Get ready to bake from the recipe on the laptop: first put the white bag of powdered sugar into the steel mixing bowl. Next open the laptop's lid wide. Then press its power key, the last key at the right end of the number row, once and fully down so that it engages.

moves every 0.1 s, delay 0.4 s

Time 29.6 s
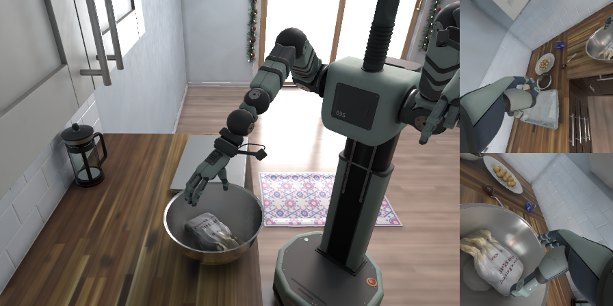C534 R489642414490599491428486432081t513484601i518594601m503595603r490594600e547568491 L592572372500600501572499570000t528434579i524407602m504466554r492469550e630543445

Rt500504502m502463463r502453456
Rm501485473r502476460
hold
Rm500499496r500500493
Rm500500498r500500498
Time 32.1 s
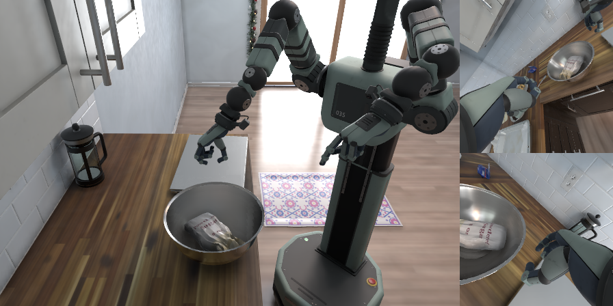C534 R489641451512595472401510492017t513517591i514557592m505537562r492534556e543552514 L563610403490599501592509539000t528434579i524407602m504466554r492469550e620543467

R508505542496517491500t500499500i500499500 L481530537500511503500e501502483
R508506543496516491500t500500499 L483528538499511503500e496504484
R509507543496516491500t500501500i500501500 L485527540499512503500e492505487
R509507543496516491500t500502500r500500501 L486526541500512503500e490507486
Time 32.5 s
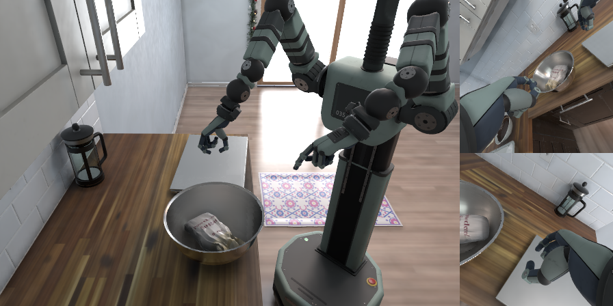C534 R492643467517591462404524515013t514521591i514557592m505537562r492534556e540548526 L553624417486599503596513525000t528434579i524407602m504466554r492469550e623542462

R509507543496517491500 L488525543500512504500e488508487
R508507542496517492500 L490522543500512504500e489508486
R509506539497516492500 L493520542500511503500e487508489
R509506534497513493500e503500522 L495516537500510503500e489508489
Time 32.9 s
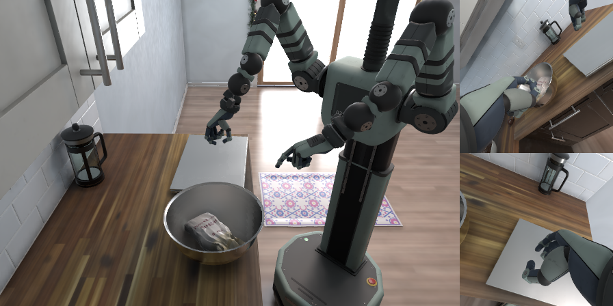C534 R495646485518586452414538535013t514521590i514557591m505537562r492534555e539547540 L546636433483598505598517508000t528434579i524407602m504466554r492469550e621544456

R509507532497512493500e519489493 L496514536500510503500e489509491
R509507535497514492500e527485476 L496515539500510503500e488511490
R510506539497516491500e522489478 L497516543500511503500e484512492
R510506541496517491500e511495491 L498516547500512504500e480514497
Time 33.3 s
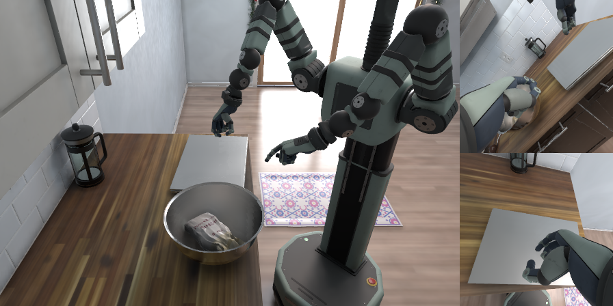C534 R498649501516581443429550550012t514522591i514557591m505537562r492534556e539547553 L542644451479597508597522492000t528434579i524407602m504466554r492469550e616547452

R509507543496517491500e504498499 L497516549499513504500e479516496
R509508544496517491500e499500503 L497517550499513503500e479520490
R510508543496517491500e495502503 L496517549500512503500e478523489
R511508542496517491500e492503502 L497516547500512504500e476526490
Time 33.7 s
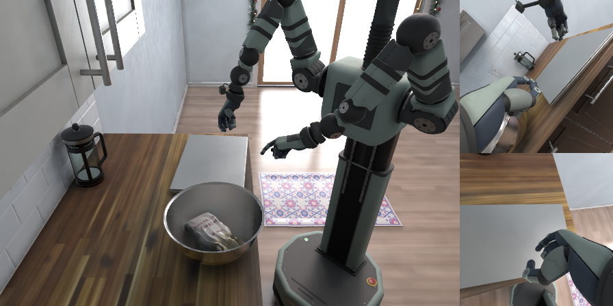C534 R502652516512576436449560561012t514522591i514557591m505537562r492534556e548542546 L540651468476596511594526477000t528434579i524407602m504466554r492469550e610552450

R511507541496517491500e488505502 L498516545500512504500e476528492
R511508539496516491500e485507502 L498517543500511503500e476532491
R511510537496515492500e480510501 L497519539500510503500e477536490
R512515531497514492500e474514501 L497522531500508502500e478540488
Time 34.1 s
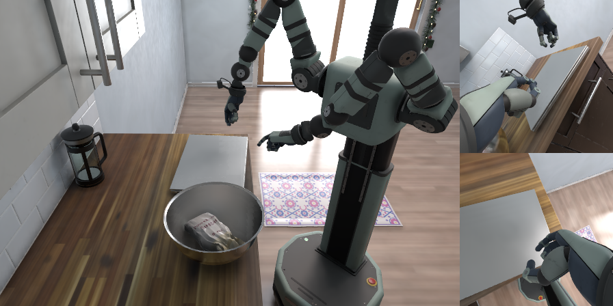C534 R505656534505570429473569567012t514522591i514557591m505537562r492534556e547543548 L538658489474595515587530461000t528434579i524407602m504466554r492469550e601561446

R514520524497512494500e469518501 L496525521500506502500e481543487
R514524513498508496500e468521500 L496526512e486541487
R514525504499505498500e470523499 L497525506e490539488
R511522498e477519501 L498521503500501500500e494533489
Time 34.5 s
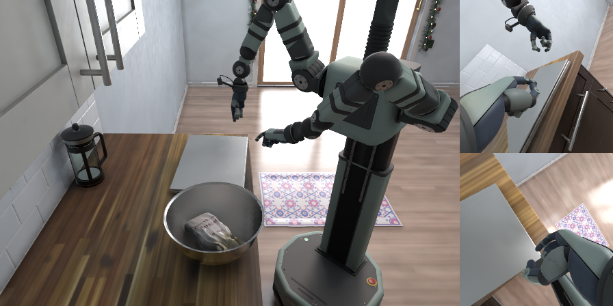C534 R509660549497566425497575566012t514522591i514557591m505537562r492534556e539547548 L536666506472594519579533449000t528434579i524407602m504466554r492469550e591575442

R509517496 L499517501e497527489
R506509497500500500500 L500509501e499518492
L502502500e500506497
R502500500 L502500500
